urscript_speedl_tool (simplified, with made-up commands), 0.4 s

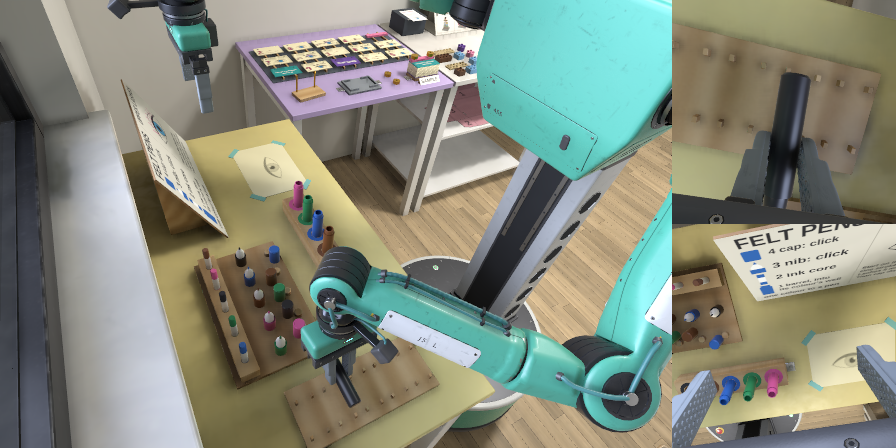R -220 390 687, 0 100 0, -46 0 89, 110. L 57 664 294, 7 98 -19, -86 -3 -50, 22. Base. Camera 733, 6 72 69, 100 -8 0

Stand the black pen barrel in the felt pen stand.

right: speedl(in_tool([-0.001, 0.000, -0.001, 0.00, 0.00, 0.00]), a=5)
right: rq_move(0)
left: speedl(in_tool([-0.057, -0.044, -0.035, -0.10, -0.67, -0.22]), a=5)
left: rq_move(254)
set_base([0.000, 0.000, 0.000])
